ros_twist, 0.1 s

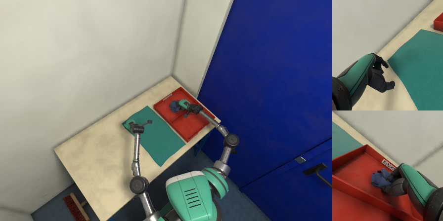R 684 -506 45, 31 0 -95, 95 0 31, 0, tips 15 36 125, 16 56 125, 7 45 63, -10 43 56, -22 42 51. L 743 -80 106, 2 -1 -100, -99 15 -2, 30, tips 15 -16 124, 15 -78 125, 7 -44 75, -10 -40 66, -21 -39 59. Base. Camera 149 306 1481, 34 -42 -84, -67 -73 9

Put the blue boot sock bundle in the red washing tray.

right_twist: {linear: {x: -0.012, y: -0.004, z: 0.007}, angular: {x: 0.00, y: 0.00, z: 0.00}}
right_gripper: {position: 0.017}
right_thumb: {thumb_x: -0.010, thumb_y: -0.093, thumb_z: -0.001}
right_index: {index_x: -0.010, index_y: 0.082, index_z: -0.002}
right_middle: {middle_x: -0.010, middle_y: 0.000, middle_z: 0.054}
right_ring: {ring_x: 0.000, ring_y: -0.033, ring_z: 0.034}
right_little: {little_x: -0.011, little_y: 0.007, little_z: 0.013}
left_twist: {linear: {x: 0.000, y: 0.000, z: 0.000}, angular: {x: 0.00, y: 0.00, z: 0.00}}
left_gripper: {position: 0.031}
left_thumb: {thumb_x: 0.000, thumb_y: 0.000, thumb_z: 0.000}
left_index: {index_x: 0.000, index_y: 0.000, index_z: 0.000}
left_middle: {middle_x: 0.000, middle_y: 0.000, middle_z: 0.000}
left_ring: {ring_x: 0.000, ring_y: 0.000, ring_z: 0.000}
left_little: {little_x: 0.000, little_y: 0.000, little_z: 0.000}
cmd_vel: {linear: {x: 0.000, y: 0.000}, angular: {z: 0.00}}
